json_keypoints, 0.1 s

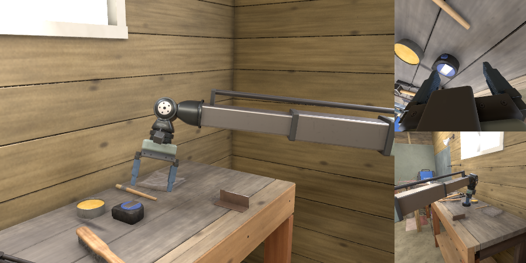R 566 848 80, -16 30 -94, -31 -92 -25, 94. Camera -358 1196 450, 86 -46 -22, -47 -88 0
{"arm": {"points": [584.7, 811.4, 192.9, 583.3, 900.3, 94.2, 547.9, 795.6, 66.2]}}

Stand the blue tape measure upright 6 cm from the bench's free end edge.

{"arm": {"points": [590.0, 811.5, 189.0, 592.6, 904.0, 93.8, 540.5, 806.5, 65.9]}}
